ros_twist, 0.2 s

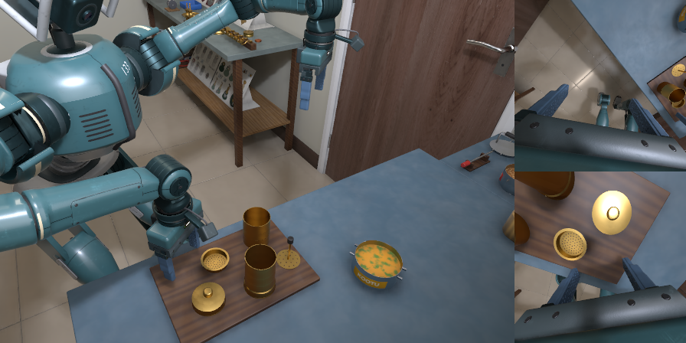R 396 -172 816, 1 0 -100, 0 -100 0, 78. L 508 268 1005, 0 0 -100, 0 -100 0, 110. Base. Camera 710 -527 1397, -31 72 -62, 91 41 2

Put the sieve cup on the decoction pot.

right_twist: {linear: {x: 0.023, y: 0.024, z: 0.007}, angular: {x: 0.00, y: 0.00, z: -0.13}}
right_gripper: {position: 0.078}
left_twist: {linear: {x: 0.000, y: 0.000, z: 0.000}, angular: {x: 0.00, y: 0.00, z: 0.00}}
left_gripper: {position: 0.110}
cmd_vel: {linear: {x: 0.000, y: 0.000}, angular: {z: 0.00}}
